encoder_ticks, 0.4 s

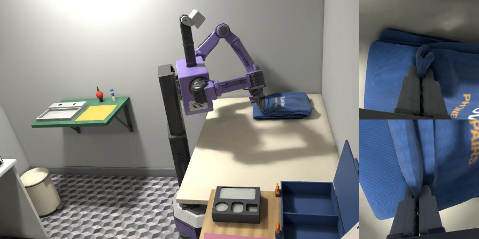R joints 98 10 66 100 52 85 -4, 460 19 67, 28 -9 -96, 92 -27 29, 9. L joints 134 11 10 110 -39 -16 -63, 517 210 68, 25 -7 -97, 93 -27 26, 8. Torso joints 738. Base. Camera -32 -1885 1068, -2 89 -45, 98 -6 -17
3159,2158,2795,3182,2641,3011,2001,9,3571,2170,2160,3295,1600,1861,1326,8,738,0,0,2048

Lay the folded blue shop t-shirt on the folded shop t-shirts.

3169,2144,2785,3204,2612,3022,2039,24,3581,2167,2154,3312,1596,1871,1327,24,738,0,0,2048
